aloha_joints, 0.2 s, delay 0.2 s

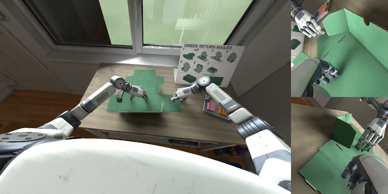R joints 45 34 -57 67 105 -76 -96, 522 -152 744, -1 21 -98, -32 93 21, 31, tips 17 14 107, 16 76 108, 6 44 74, -10 40 66, -21 39 59. L joints 23 34 -36 99 67 -67 -54, 487 125 755, 12 -3 -99, -13 99 -4, 94, tips 13 13 122, 18 -95 126, 4 -98 126, -12 -93 122, -28 -94 107. Torso joints 677. Base. Head 10 57. Camera 115 12 1376, 54 9 -84, 17 -99 0
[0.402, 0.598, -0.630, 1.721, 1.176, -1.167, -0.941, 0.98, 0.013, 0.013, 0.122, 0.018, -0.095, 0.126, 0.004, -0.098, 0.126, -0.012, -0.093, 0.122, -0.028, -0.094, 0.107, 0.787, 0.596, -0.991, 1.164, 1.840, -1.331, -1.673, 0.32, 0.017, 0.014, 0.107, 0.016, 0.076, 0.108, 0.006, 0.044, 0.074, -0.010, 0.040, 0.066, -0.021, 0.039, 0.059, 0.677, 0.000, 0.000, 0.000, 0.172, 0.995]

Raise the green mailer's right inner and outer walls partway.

[0.407, 0.579, -0.661, 1.686, 1.139, -1.172, -0.937, 0.82, 0.015, 0.003, 0.125, 0.021, -0.097, 0.125, 0.004, -0.098, 0.125, -0.012, -0.092, 0.122, -0.028, -0.094, 0.107, 0.474, 0.693, -0.740, 1.350, 2.087, -0.988, -1.874, 0.17, 0.016, 0.020, 0.106, 0.016, 0.076, 0.108, 0.006, 0.044, 0.074, -0.010, 0.040, 0.066, -0.021, 0.039, 0.059, 0.677, 0.000, 0.000, 0.000, 0.174, 0.993]
